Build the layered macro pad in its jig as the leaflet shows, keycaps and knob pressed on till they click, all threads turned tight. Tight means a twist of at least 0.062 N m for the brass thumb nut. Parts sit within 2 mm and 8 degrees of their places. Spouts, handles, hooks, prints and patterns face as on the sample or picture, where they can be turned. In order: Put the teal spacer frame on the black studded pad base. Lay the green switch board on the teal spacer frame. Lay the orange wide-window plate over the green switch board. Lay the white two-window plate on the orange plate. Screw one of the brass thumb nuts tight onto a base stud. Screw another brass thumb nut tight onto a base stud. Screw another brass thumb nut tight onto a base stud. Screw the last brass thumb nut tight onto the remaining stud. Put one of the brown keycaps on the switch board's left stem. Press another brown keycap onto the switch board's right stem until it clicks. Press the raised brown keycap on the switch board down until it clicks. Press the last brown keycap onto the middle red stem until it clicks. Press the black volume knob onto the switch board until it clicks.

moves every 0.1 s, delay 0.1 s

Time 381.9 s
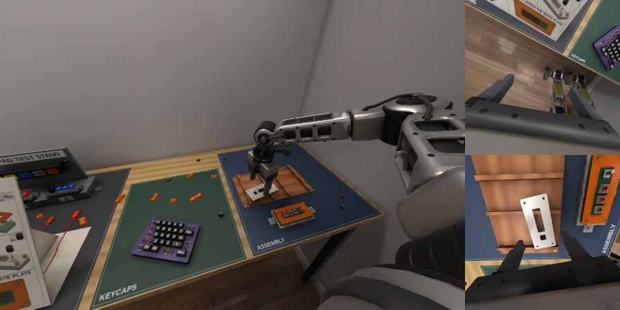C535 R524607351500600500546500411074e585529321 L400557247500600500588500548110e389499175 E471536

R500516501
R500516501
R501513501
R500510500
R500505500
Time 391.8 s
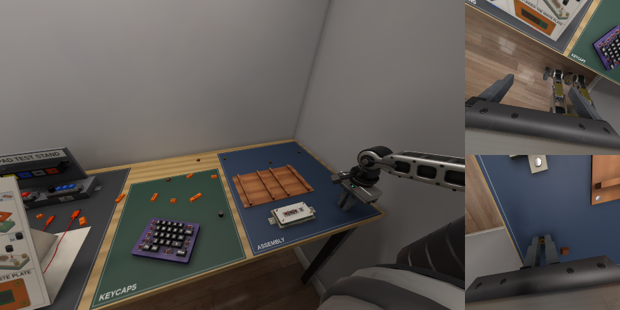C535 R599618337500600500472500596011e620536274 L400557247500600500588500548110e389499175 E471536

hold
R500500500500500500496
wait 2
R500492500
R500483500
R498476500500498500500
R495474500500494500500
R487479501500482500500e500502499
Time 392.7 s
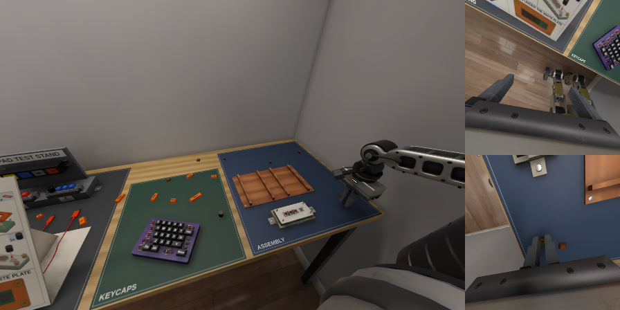C535 R599610337500600500470500595011e620536271 L400557247500600500588500548110e389499175 E471536

R477487501499470500500e499501506
R469494502499459500500e497499514
R464499502500453500500e496499517
R462500502500450500500
R461500502500449500500
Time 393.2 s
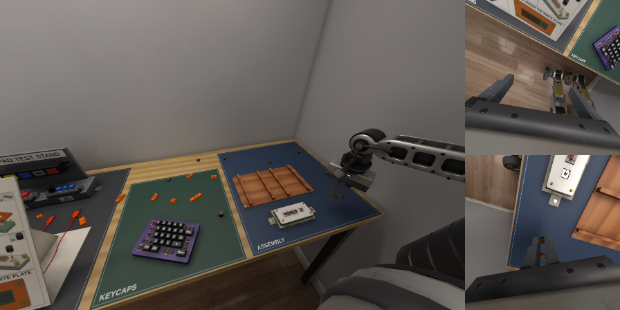C535 R584606338500600500416500555011e619536278 L400557247500600500588500548110e389499175 E471536

R461500502500449500500
R463500503500451501500
R468502502500459501500
R476505501500468500500
R487508501500482500500
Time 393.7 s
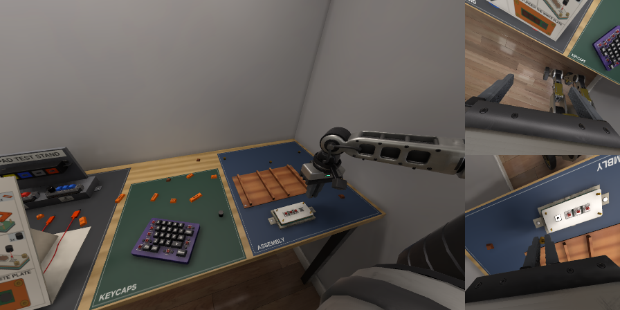C535 R565606339500600500404500472011e614534290 L400557247500600500588500548110e389499175 E471536

R495509501500494500500
R500506500500499500500
hold
hold
hold
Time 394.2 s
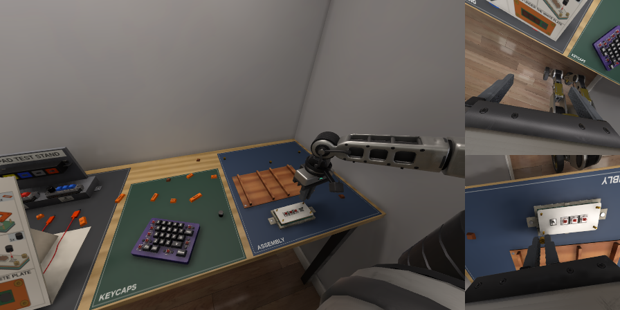C535 R562609339500600500408500462011e613534292 L400557247500600500588500548110e389499175 E471536

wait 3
R500500499
R499500497
R499500495
R500501495
R500502496
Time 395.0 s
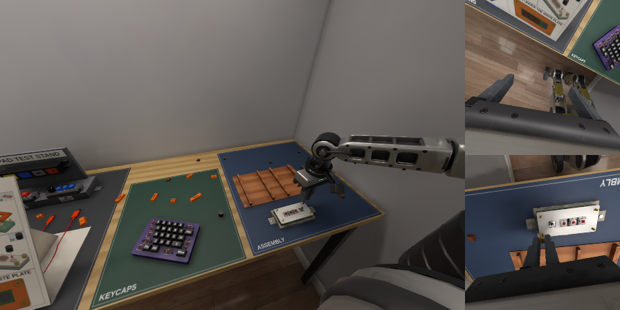C535 R562609338500600500408500462011e614534291 L400557247500600500588500548110e389499175 E471536

R500503498
R500504499
R500505500
R500506500
R500505500
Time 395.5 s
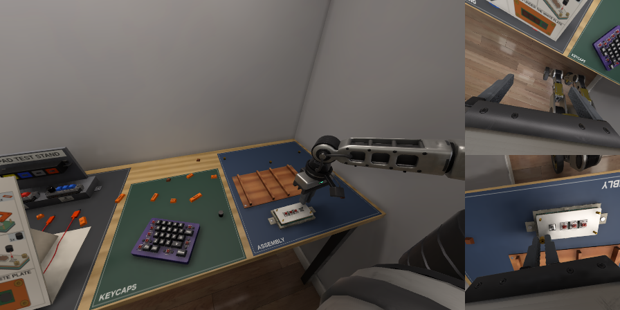C535 R562611337500600500408500462011e613534291 L400557247500600500588500548110e389499175 E471536

R500504500
hold
hold
R500500500500512500500
R500500500500526500500
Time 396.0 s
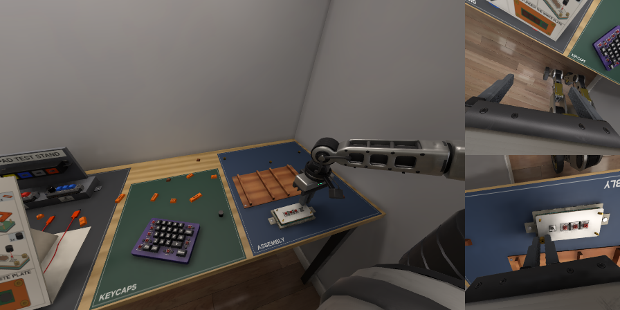C535 R562612337500600500405500468011e613534292 L400557247500600500588500548110e389499175 E471536

R500500500500541500500
R500500500500553500500
R500500500500558500500
R500500500500559500500
R500500500500559500500e499502499
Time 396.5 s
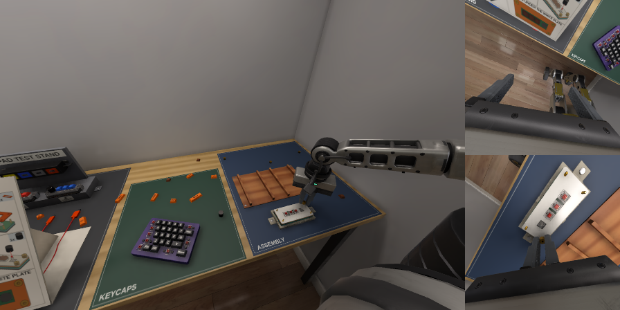C535 R562612337500600500419500558011e613534292 L400557247500600500588500548110e389499175 E471536

R500500500500559500500
R500500500500559500500
R500500500500560500500
R500500500500560500500
R499500500500559500500
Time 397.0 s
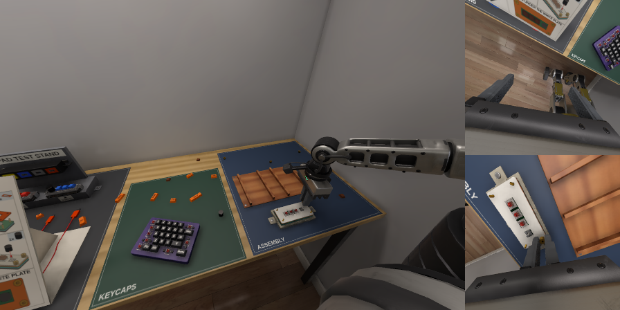C535 R562612337500600500516500599011e613533292 L400557247500600500588500548110e389499175 E471536

R500500500500559500500
R500500500500559500500
R500500500500559500500
R500500500500559500500e500503499 Le499500500
R500500500500560500500
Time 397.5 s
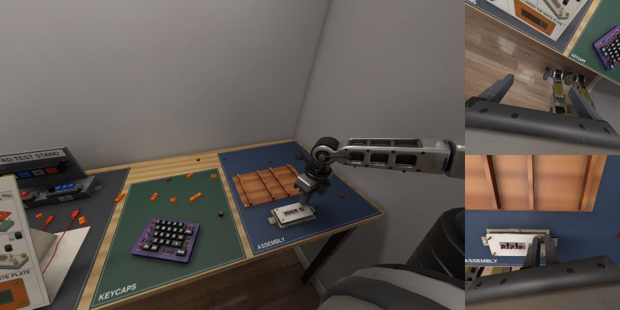C535 R562612337500600500595500531011e613534292 L400557247500600500588500548110e389499175 E471536

R500500501500561500500
R500500500500560500500
R500500500500559500500
R500500500500559500500
R500500500500559500500
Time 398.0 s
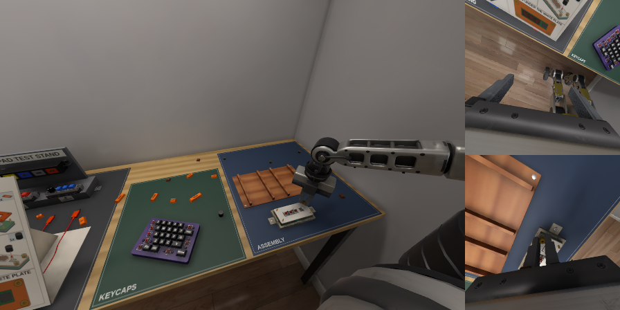C535 R562612337500600500569500428011e613534292 L400557247500600500588500548110e389499175 E471536

R500500500500559500500
R500500500500557500500
R500500500500547500500
R500500500500534500510
R500500500500519500507
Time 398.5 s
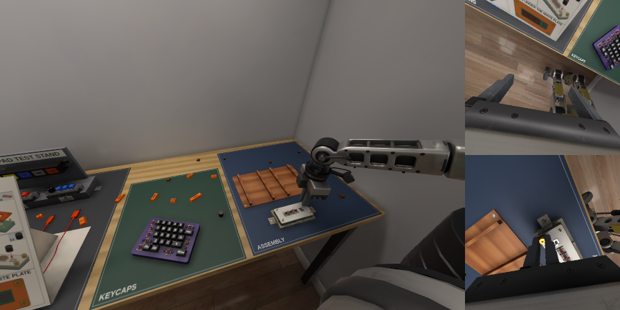C535 R562612337500600500484500401019e613534292 L400557247500600500588500548110e389499175 E471536

hold
hold
hold
hold
R500500500500488500500
R500500500500474500500
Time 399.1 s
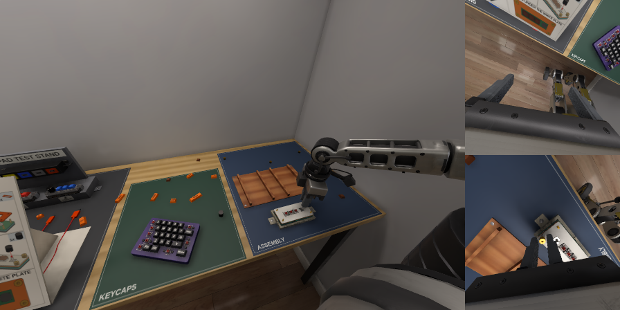C535 R562612337500600500485500401018e613534292 L400557247500600500588500548110e389499175 E471536

R500500500500459500500
R500500500500447500500
R500500500500442500500
R500500500500441500500
R500500500500441500500
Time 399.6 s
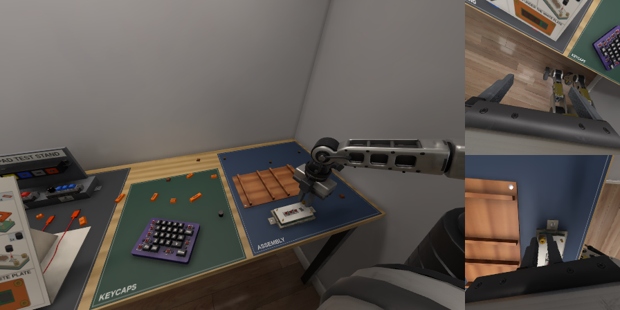C535 R562612337500600500572500430018e613533292 L400557247500600500588500548110e389499175 E471536

R499500500500441500500
R500500500500441500500
R500500500500441500500
R500500500500441500500
R500500500500441500500
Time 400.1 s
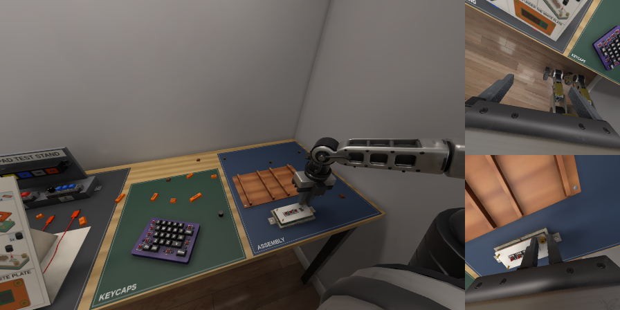C535 R562612337500600500595500533018e613533292 L400557247500600500588500548110e389499175 E471536

R500500500500441500500
R500500500500441500500
R500500500500441500500
R500500500500441500500e501503499
R500500500500441500500
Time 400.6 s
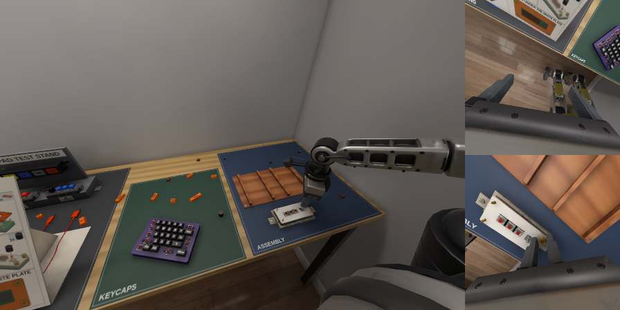C535 R562612337500600500513500599018e613533292 L400557247500600500588500548110e389499175 E471536

R500500500500441500500
R500500500500441500500
R500500500500441500500
R500500500499441500500
R500500500499441500500
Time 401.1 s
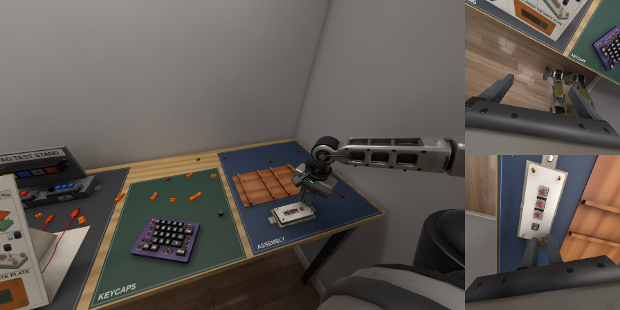C535 R562611337500600500418500557018e613532292 L400556247500600500588500548110e389499175 E471536

R500500500500441500500
R500500500500443500500
R500500500500453500500
R500500500500466500488
R500500500500481500500
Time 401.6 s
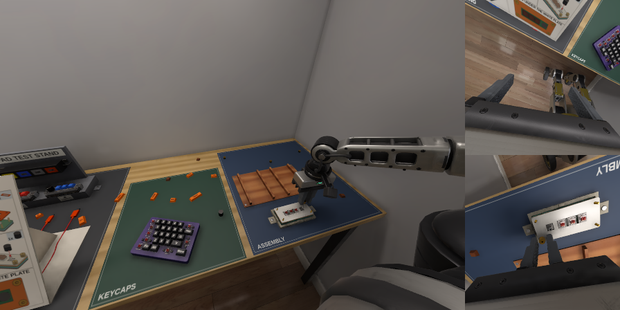C535 R562611337500600500405500469011e613532292 L400556247500600500588500548110e389499175 E471536

hold
hold
R500500500500503500500
R500500500500513500500
R500500500500525500500
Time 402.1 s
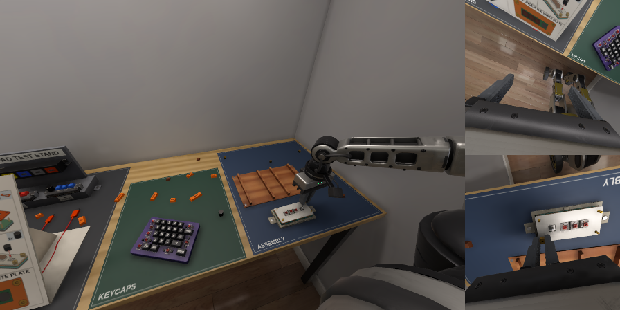C535 R562611337500600500404500471011e613532292 L400556247500600500588500548110e389499175 E471536

R500500500500540500500
R500500500500553500500
R500500500500558500500
R500500500500559500500
R500500500500559500500e501503499 Le499500500
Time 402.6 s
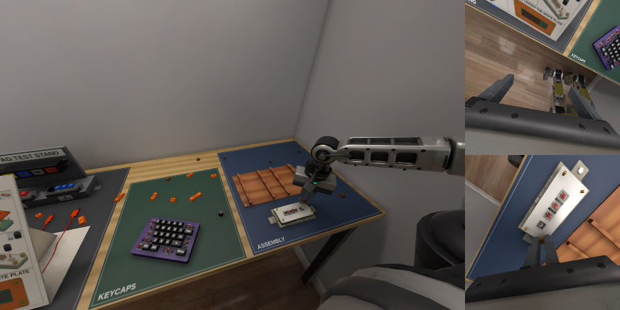C535 R562611337500600500420500560011e613532292 L400556247500600500588500548110e389499175 E471536

R500500500500559500500
R500500501500561500500
R500501500500560500500
R500500500500559499500
R500500500500559499500
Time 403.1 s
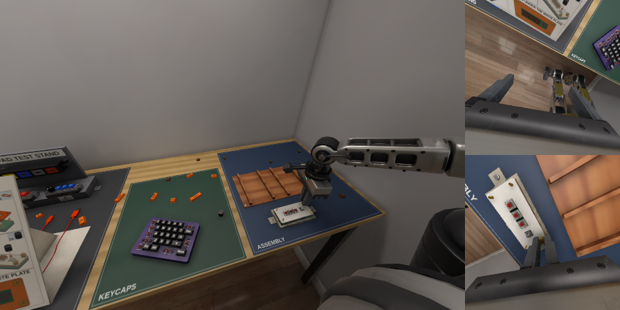C535 R562612337500600500518500598011e613533292 L400556247500600500588500548110e389499175 E471536

R500500500500559500500
R500500500500559500500
R500500500500559500500
R500500500500559500500
R500500500500559500500
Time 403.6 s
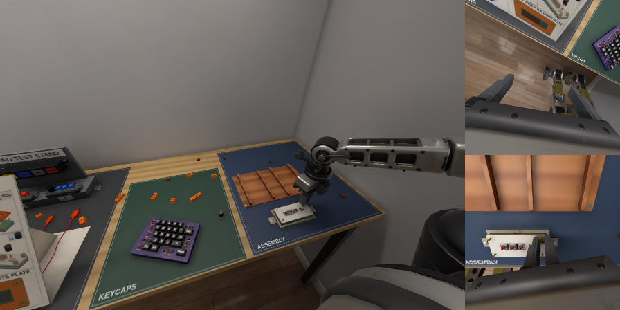C535 R562612337500600500596500529011e613532292 L400556247500600500588500548110e389499175 E471536

R500500500500559500500
R500500500500559500500
R500500500500559500500
R500500500500559500500e500504499 Le499500500
R500500500500559500500
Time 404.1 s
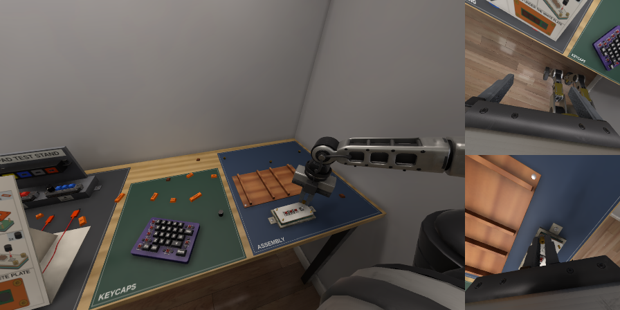C535 R562612337500600500571500430011e613533292 L400557247500600500588500548110e389500175 E471536

R500500500500563500500
R500500500500559500500
R500500500500547500500
R500500500500534500510
R500500500500518500508
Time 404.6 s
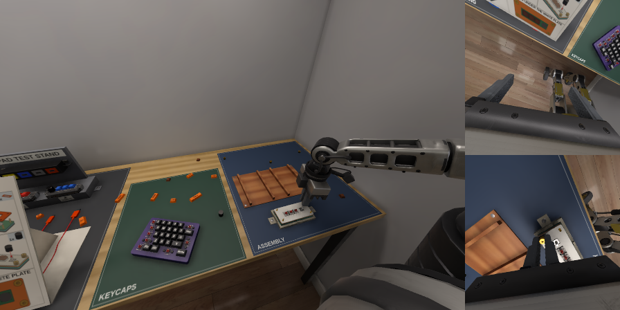C535 R562612337500600500484500401019e613533292 L400557247500600500588500548110e389500175 E471536

R500500500500506500500
hold
hold
hold
R500500500500487500500
R500499500500473500500
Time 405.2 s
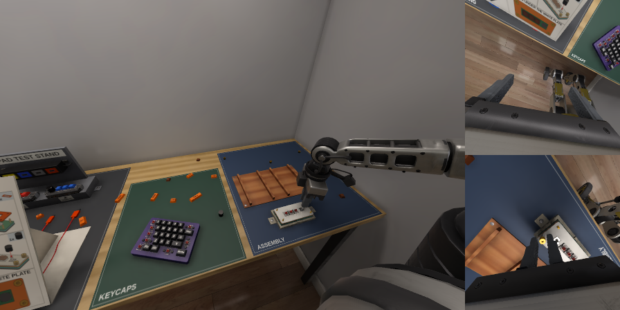C535 R562612337500600500486500401019e613533292 L400557247500600500588500548110e389500175 E471536

R500499500500459500500
R500500500500448500500
R500500500500442500500
R500500500500441500500
R500500500500441500500
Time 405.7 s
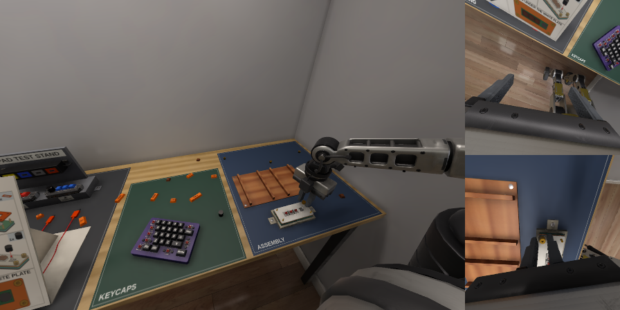C535 R562612337500600500572500430019e613533292 L400557247500600500588500548110e389500175 E471536

R500500500500441500500
R500500500500441500500
R500500500500441500500
R500500500500441500500
R500500500500441500500
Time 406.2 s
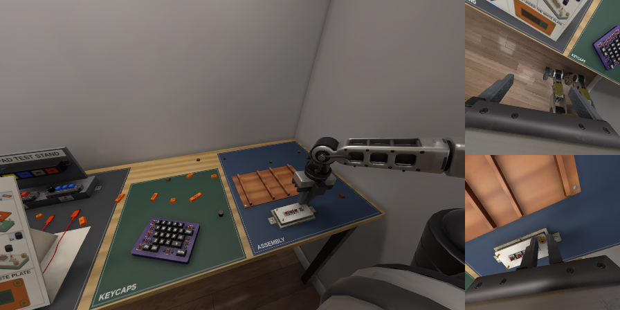C535 R562612337500600500595500533019e613533292 L400557247500600500588500548110e389500175 E471536

R500500500500441500500e500503499 Le500499500
R500500500500441500500
R499500501500441501500
R500501499499441500500
R500500500500441500500
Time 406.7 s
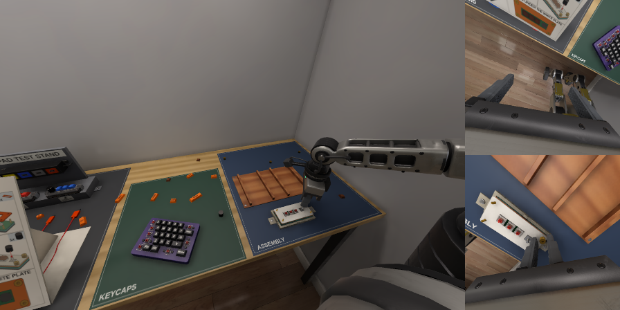C535 R562612337500600500513500599019e613533292 L400557247500600500588500548110e389500175 E471536

R500500500500441500500
R500500500500441500500
R500500500500441500500
R500500500500441500500
R500500500500441500500
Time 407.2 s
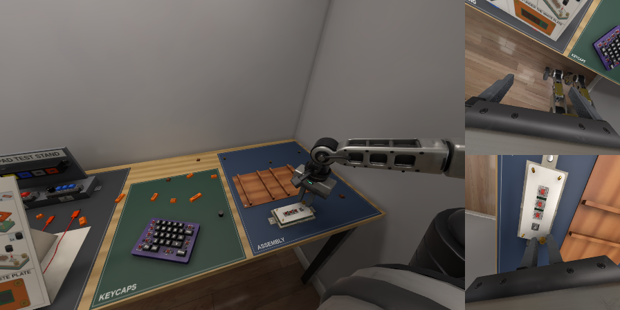C535 R562612337500600500418500557019e613533292 L400557247500600500588500548110e389500175 E471536

R500500500499441500500
R500500500499443500500
R500500500500453500500
R500500500500466500488
R500500500500482500500
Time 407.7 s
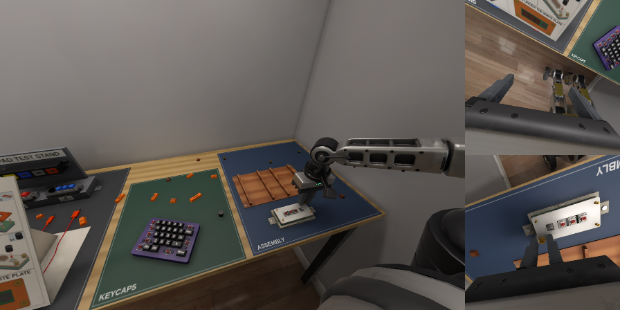C535 R562612337500600500405500469013e613533292 L400557247500600500588500548110e389500175 E471536

R500500500500494500500
hold
R500500500500502500500
R500500500500512500500
R500500500500526500500
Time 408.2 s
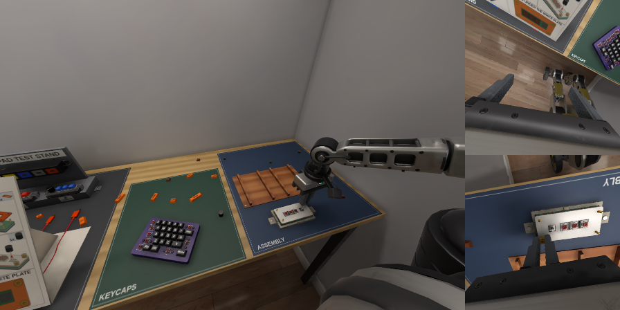C535 R562612337500600500404500470011e613533292 L400557247500600500588500548110e389500175 E471536

R500500500500541500500e501504498 Le500500501
R500500500500552500500
R500500500500559500500
R500500500500560500500
R500500500500559500500
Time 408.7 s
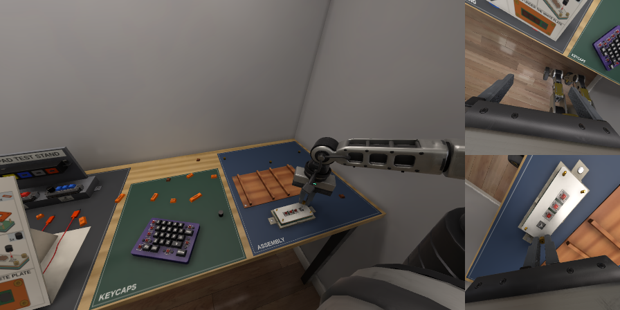C535 R562612337500600500420500560011e613533292 L400557247500600500588500548110e389500175 E471536

R500500500500559500500
R500500500500559500500
R500500500500559500500
R500500500500559499500
R500500500500559499500
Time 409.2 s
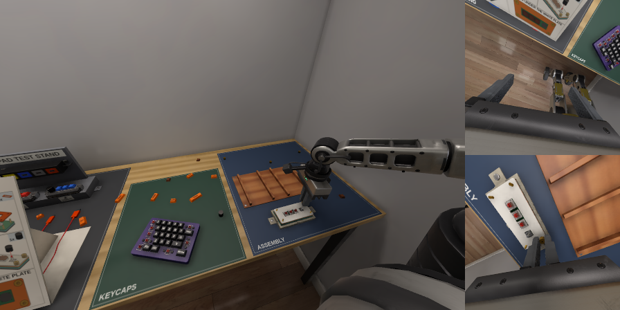C535 R562612337500600500518500598011e613533292 L400557247500600500588500548110e389500175 E471536

R500500500500559500500
R500500500500559500500
R500500500500559500500
R500500500500559500500
R500500500500559500500
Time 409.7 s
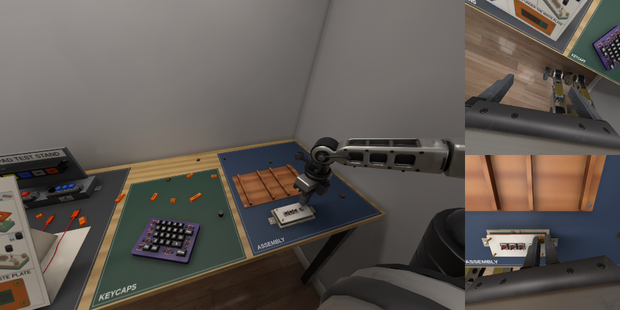C535 R562612337500600500596500529011e613533292 L400557247500600500588500548110e389500175 E471536

R500500500500559500500
R500500500500559499500
R500500500500559499500e500504499 Le500499500
R500500500500559500500
R500500500500562500500
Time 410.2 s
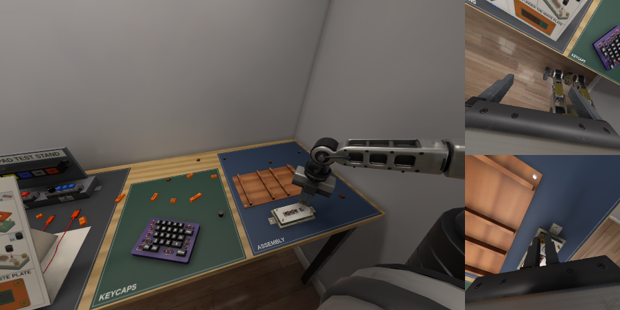C535 R562613337500600500570500428011e613534292 L400557247500600500588500548110e389500175 E471536

R500500500500561500500
R500500500500557500500
R500500500500547500500
R500500500500534500510
R500500500500518500508
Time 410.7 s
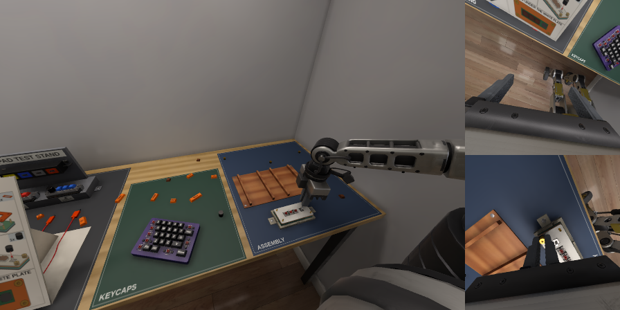C535 R562613337500600500484500401020e613534292 L400557247500600500588500548110e389500175 E471536

hold
hold
hold
hold
R500500500500488500500
R500499500500474499500
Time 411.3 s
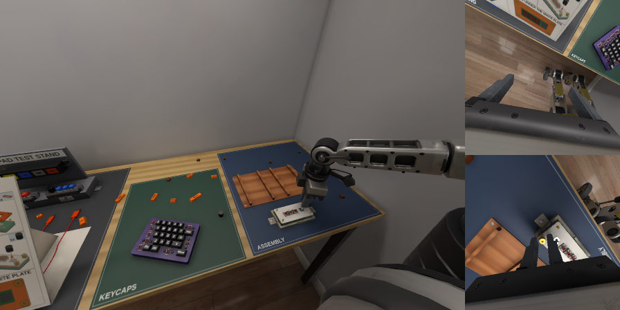C535 R562613337500600500486500401019e613533292 L400557247500600500588500548110e389500175 E471536

R500499500500459500500
R500500500500447500500
R501500500500442500500
R500500500500441500500
R500500500500441500500
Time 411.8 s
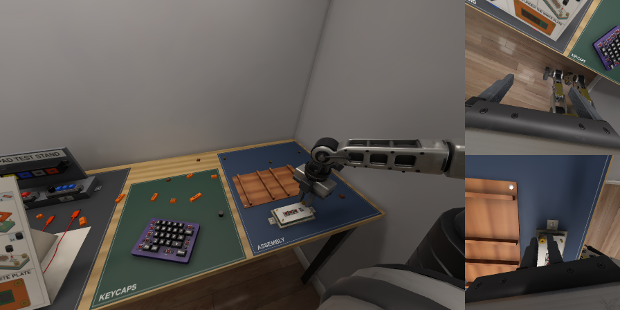C535 R562612337500600500572500430019e613533292 L400557247500600500588500548110e389500175 E471536

R500500500500441500500
R500500500500441500500
R500500500500441500500
R500500500500441500500
R500500500499441500500e500502501
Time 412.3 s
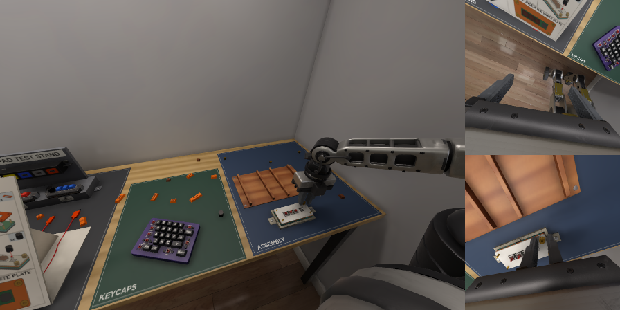C535 R562612337500600500594500533019e613533292 L400557247500600500588500548110e389500175 E471536

R499500500500441500500
R500500500500441500500
R501500500500441500500
R500500500499441500500
R500500500499441500500
